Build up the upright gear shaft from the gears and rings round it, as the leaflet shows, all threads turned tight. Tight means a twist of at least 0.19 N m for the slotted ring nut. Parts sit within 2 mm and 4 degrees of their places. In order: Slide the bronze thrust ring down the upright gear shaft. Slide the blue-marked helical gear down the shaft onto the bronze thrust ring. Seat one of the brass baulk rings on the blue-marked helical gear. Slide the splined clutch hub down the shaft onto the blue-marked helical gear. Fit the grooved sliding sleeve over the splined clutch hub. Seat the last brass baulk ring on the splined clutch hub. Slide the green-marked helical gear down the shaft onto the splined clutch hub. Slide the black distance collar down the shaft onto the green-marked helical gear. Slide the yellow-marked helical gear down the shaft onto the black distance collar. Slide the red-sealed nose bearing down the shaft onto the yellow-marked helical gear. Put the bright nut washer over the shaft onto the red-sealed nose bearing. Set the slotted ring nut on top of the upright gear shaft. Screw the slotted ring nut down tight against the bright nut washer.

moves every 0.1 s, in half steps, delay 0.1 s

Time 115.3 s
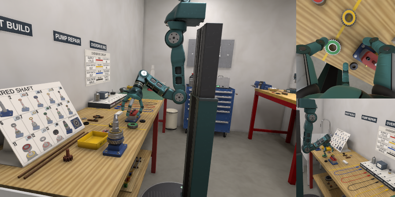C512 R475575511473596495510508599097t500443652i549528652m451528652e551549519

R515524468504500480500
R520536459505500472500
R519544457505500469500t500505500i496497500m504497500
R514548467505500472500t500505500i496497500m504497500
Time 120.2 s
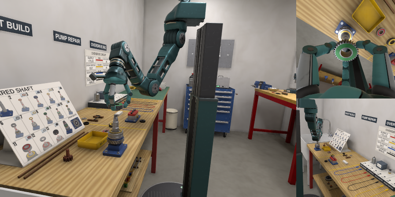C512 R468547429500600501509499600057t500464651i533519652m468519652e502532483

hold
hold
hold
hold
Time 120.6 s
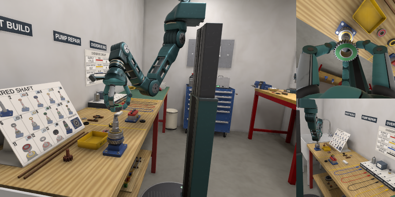C512 R467547429500600500509500600057t500464651i533519652m468519652e503532483

hold
R501500502
hold
hold
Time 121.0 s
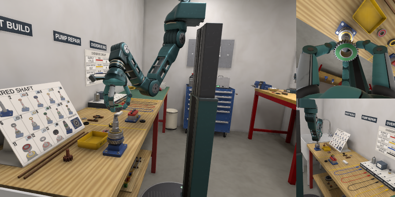C512 R467547429500600500509500600057t500464651i533519652m468519652e503533483

hold
R501514502
R501532502
R501544502
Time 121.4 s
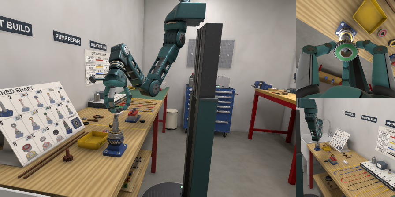C512 R468550429500600500509500600057t500464651i533519652m468519652e503533484

R500542500
R500538500
R501534502
R501534502
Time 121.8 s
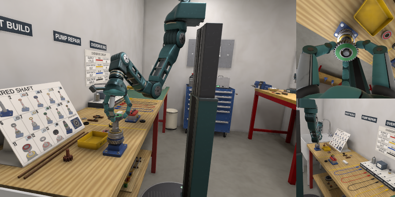C512 R468558429500600500509500600057t500464651i533519652m468519652e506536487

R501536502
R500534500
R500534500
R500528500
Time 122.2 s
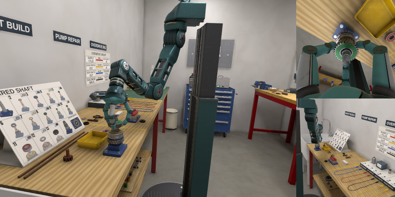C512 R468566429500600500509500600057t500465651i533519652m468519652e508538490

R500522500
R501512502t500531487m539479478
Rm539479478
Rm539479478
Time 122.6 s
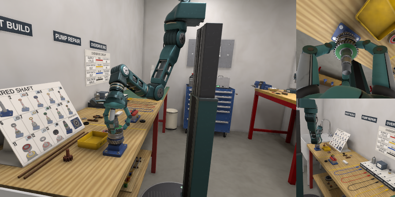C512 R468570429500600500509500600057t500464652i533519652m468519652e510540491

Rm539479478
R500500500t500524491i469482485m531484486
R500498500t500508498i489493497m511494497
Rt500499500i500500501m500500501
Rt500499500i501501500m499501500
R500498500t500499500i501501500m499501500
Rt500499499i501501499m499501499
Rt500498500i502501500m499501500
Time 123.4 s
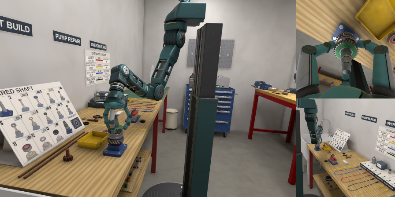C512 R468570429500600500509500600064t500461652i536521652m465520652e510539491

R498496501m498501500
R498476501t500495500i503502500m497502500
R498450501t500495500
R498418504498502501500
R493400514494504505500t500498501
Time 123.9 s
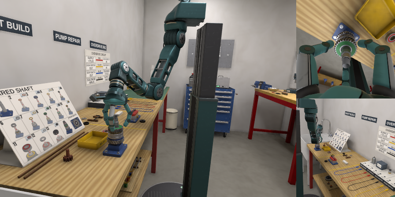C512 R468563429500600500509500600071t500456652i538522652m462522652e507537489

R479410534486508512500
R466432556480512517500
R456458572477518520500m499500500
R453476580479520521500
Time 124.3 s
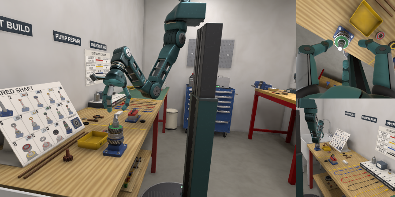C512 R462546437490599489515512598073t500455653i539522652m462522652e505539494

R447494585481522521500
R444504588486524517500
R439512592494526511500
R438518593500526506500
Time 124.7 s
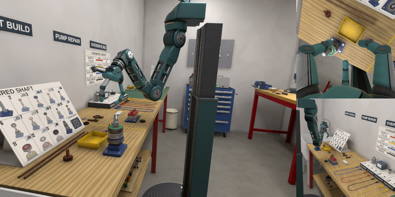C512 R451545454475595480529528592073t500455653i539522652m461522652e509544506

R436522595503526503500
R436528595501526502500
R437530592501528502500
R438532593501528502500
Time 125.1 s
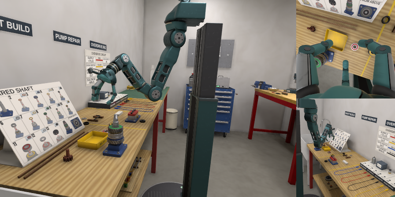C512 R439549471470594484543528586073t500455653i539522652m461522652e509545512

R438534593501526502500
R439538592501524502500
R438540590501524502500
R440542589504524502500
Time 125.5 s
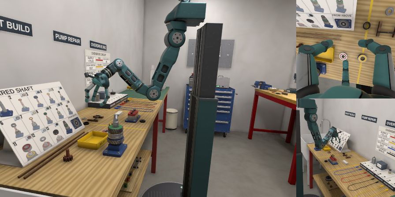C512 R424557493467594491559528576073t500455653i539522652m461522652e507545519

R440544589504524499500
R441546588505522496500
R441552585502518493500
R448556577500516494500
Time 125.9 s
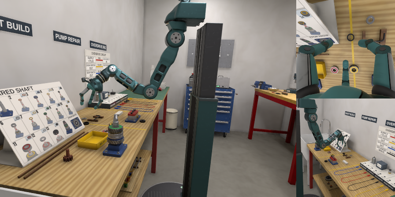C512 R412567512468595498571525565073t500455653i539522652m461522652e502542523

R463554555500512497500
R479544531500508500500
R492524512
R498508504500500500500
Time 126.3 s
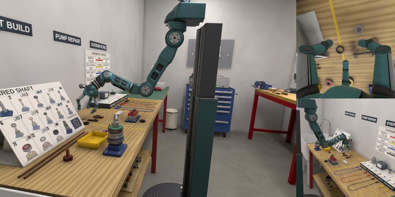C512 R405576522471596500577523560073t500455653i539522652m461522652e499541526

hold
hold
hold
hold
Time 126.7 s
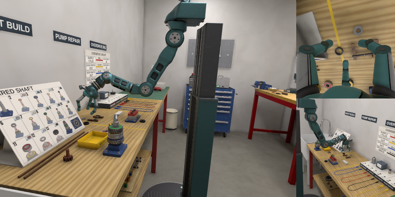C512 R405577522471596500577523560073t500455653i539522652m461522652e499541526

R500500497
hold
R499500498
hold
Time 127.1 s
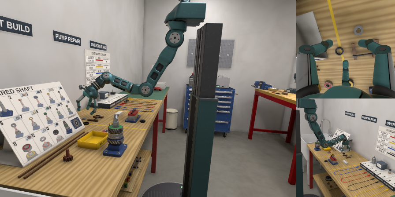C512 R404577522471596500577523560073t500455653i539522652m461522652e499541526

hold
hold
R504512483499500490500t500505500i496498500m504498500
R508526467499500480500
R507540457499500472500t500505500i496498500
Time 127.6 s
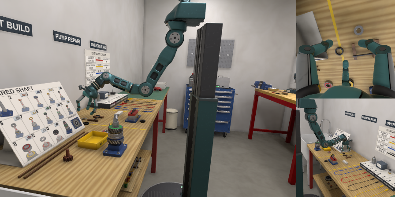C512 R405579520475597500578520560070t500457653i538522652m463522652e497540525

R506546455501500467500t500506500i496498500m504498500
R506548464501500470500t500506500i496498500m504498500
R503544476500502476500t500506500i496498500m504498500
R502540490t500506500i496498500m504498500
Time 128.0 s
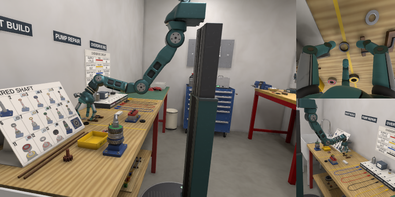C512 R407587512494600500580505560060t500463653i534519652m466519652e490536522

R500532497499500496500t500506500i496498500m504498500
R503520500t500506500i496498500m504498500
Rt500506500i496498500m504498500
Rt500505500i496498500m504498500
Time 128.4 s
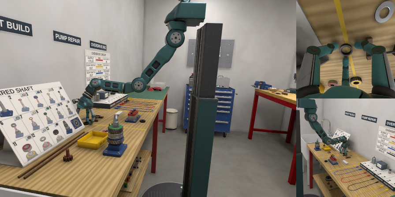C512 R407594511500600500580500560047t500471653i529517652m471517652e487534522

R500504500t500506499i496498500m504498500
Rt500506499i496498500m504498500
Rt500505500i496498500m504498500
Rt500504500i496498500
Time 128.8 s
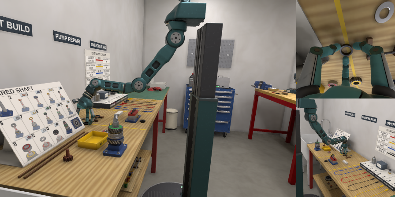C512 R407594511500600500580500560036t500478652i525515652m476514652e487534522

Rt500504500i496498500m503498500
Rt500501500i499499500m501500500
Rt500506497i491495497m508495497
Rt500512494i484491492m516491492
Rt500516492i479488489m520488489
R502500499t500514493m519489490
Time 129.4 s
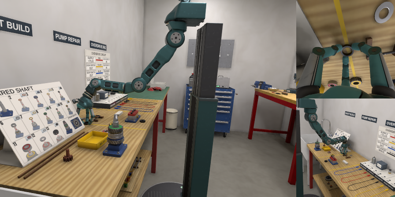C512 R407594511500600500580500560030t500481652i523513652m478513652e487534522

R505486496
R509468492500498503500
R524448482499496514500
R540438470497494521500
